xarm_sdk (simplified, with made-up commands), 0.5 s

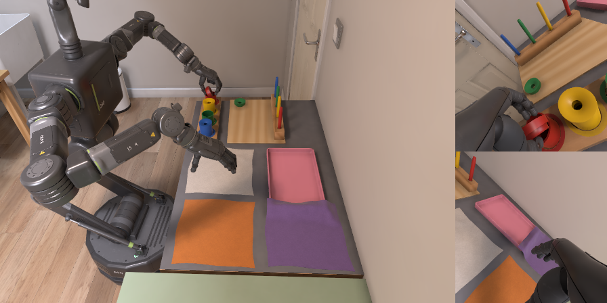R 529 -262 212, 0 0 -100, 97 26 0, 96, tips 15 -12 123, 21 106 124, 4 106 125, -13 107 122, -28 104 102. L 395 373 81, 1 0 -100, -98 -18 -1, 35, tips 14 -23 124, 24 -71 125, 6 -74 125, -10 -43 56, -22 -42 51. Base. Camera 696 -934 891, -13 73 -67, 99 14 -4
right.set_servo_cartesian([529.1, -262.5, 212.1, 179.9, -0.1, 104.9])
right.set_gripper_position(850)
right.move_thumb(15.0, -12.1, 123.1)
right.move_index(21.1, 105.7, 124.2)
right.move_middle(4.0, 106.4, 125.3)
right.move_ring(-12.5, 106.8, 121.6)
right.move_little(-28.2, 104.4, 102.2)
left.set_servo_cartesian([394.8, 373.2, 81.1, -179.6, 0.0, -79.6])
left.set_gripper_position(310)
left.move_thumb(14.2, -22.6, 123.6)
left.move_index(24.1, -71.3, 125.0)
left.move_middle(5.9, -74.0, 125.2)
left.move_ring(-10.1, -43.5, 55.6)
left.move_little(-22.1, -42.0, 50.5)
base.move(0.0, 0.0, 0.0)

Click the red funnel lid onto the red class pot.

right.set_servo_cartesian([530.5, -261.4, 211.9, 180.0, -0.1, 104.9])
right.move_thumb(14.9, -12.0, 123.1)
right.move_index(21.1, 105.6, 124.3)
right.move_middle(3.9, 106.3, 125.3)
right.move_ring(-12.6, 106.7, 121.6)
right.move_little(-28.2, 104.3, 102.2)
left.set_servo_cartesian([392.8, 373.4, 86.7, -180.1, 0.0, -79.7])
left.set_gripper_position(177)
left.move_thumb(17.4, -52.1, 114.2)
left.move_index(22.2, -56.7, 121.3)
left.move_middle(5.9, -57.1, 119.7)
left.move_ring(-10.2, -43.7, 55.5)
left.move_little(-21.7, -42.1, 50.4)
base.move(0.0, -0.2, 0.0)
